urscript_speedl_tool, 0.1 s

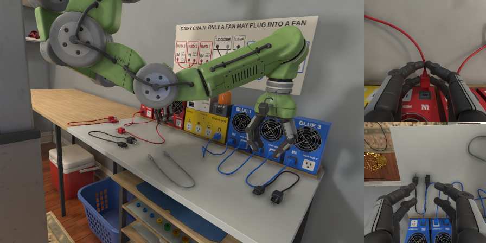R 248 190 523, 6 100 6, -76 0 65, 37, tips 18 -26 147, 18 27 147, -18 26 147, -18 -26 147. L -80 291 1076, 2 100 3, -76 0 65, 0, tips 19 6 148, 18 -9 147, -18 -16 146, -18 15 145. Base. Camera 344, 2 26 97, 100 -9 0

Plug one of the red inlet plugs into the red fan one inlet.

speedl(in_tool([0.000, 0.000, 0.000, 0.00, 0.00, 0.00]), a=5) # right
rq_move(180) # right
set_thumb([0.000, 0.000, 0.000]) # right
set_index([0.000, 0.000, 0.000]) # right
set_middle([0.000, 0.000, 0.000]) # right
set_ring([0.000, 0.000, 0.000]) # right
speedl(in_tool([-0.027, 0.000, 0.008, 0.00, 0.00, 0.00]), a=5) # left
rq_move(255) # left
set_thumb([0.000, 0.000, 0.000]) # left
set_index([0.000, 0.000, 0.000]) # left
set_middle([0.000, 0.000, 0.000]) # left
set_ring([0.000, 0.000, 0.000]) # left
set_base([0.000, 0.000, 0.00])
